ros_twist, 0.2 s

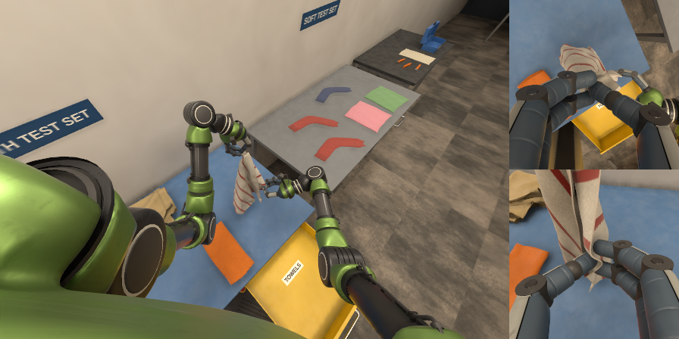R 531 132 1053, 9 85 -51, 99 -12 -2, 0, tips 0 -5 141, 12 8 144, -12 5 144. L 537 243 1256, 18 -10 -98, 43 -89 17, 0, tips 0 4 142, 12 -6 144, -12 -5 144. Base. Head 20 55. Camera 103 26 1823, 54 20 -82, 34 -94 0

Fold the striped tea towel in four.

right_twist: {linear: {x: -0.035, y: -0.043, z: 0.029}, angular: {x: -0.15, y: 0.06, z: -0.08}}
right_gripper: {position: 0.000}
right_thumb: {thumb_x: 0.000, thumb_y: 0.000, thumb_z: 0.000}
right_index: {index_x: 0.000, index_y: 0.000, index_z: 0.000}
right_middle: {middle_x: 0.000, middle_y: 0.000, middle_z: 0.000}
left_twist: {linear: {x: -0.002, y: 0.008, z: -0.013}, angular: {x: 0.01, y: 0.07, z: 0.02}}
left_gripper: {position: 0.000}
left_thumb: {thumb_x: 0.000, thumb_y: 0.000, thumb_z: 0.000}
left_index: {index_x: 0.000, index_y: 0.000, index_z: 0.000}
left_middle: {middle_x: 0.000, middle_y: 0.000, middle_z: 0.000}
cmd_vel: {linear: {x: 0.000, y: 0.000}, angular: {z: 0.00}}
head: {pan: 0.00, tilt: 0.00}
